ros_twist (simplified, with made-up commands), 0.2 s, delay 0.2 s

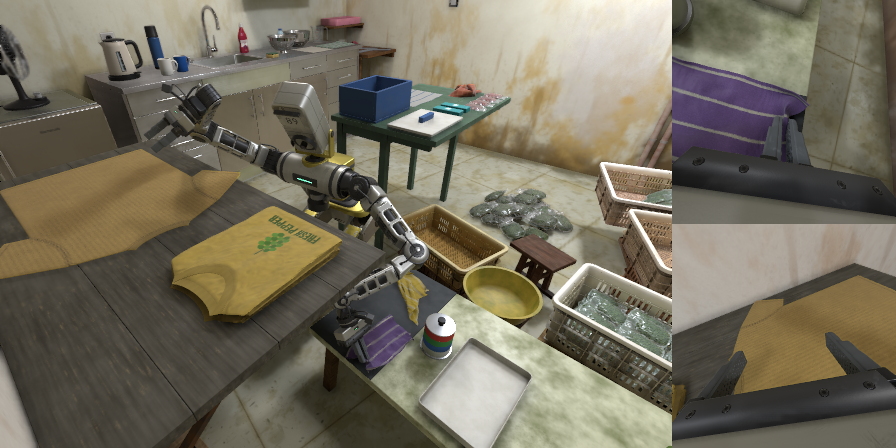R 515 -226 640, 81 -35 -46, -39 -92 1, 110. L 419 451 26, 16 53 -83, 98 -20 6, 8. Base. Camera 1018 773 1003, -68 -47 -56, -56 83 -2

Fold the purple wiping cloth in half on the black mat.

right_twist: {linear: {x: 0.000, y: 0.000, z: 0.000}, angular: {x: 0.00, y: 0.00, z: 0.00}}
right_gripper: {position: 0.110}
left_twist: {linear: {x: 0.085, y: 0.014, z: 0.004}, angular: {x: -0.11, y: -0.27, z: -0.02}}
left_gripper: {position: 0.006}
cmd_vel: {linear: {x: 0.000, y: 0.000}, angular: {z: 0.00}}
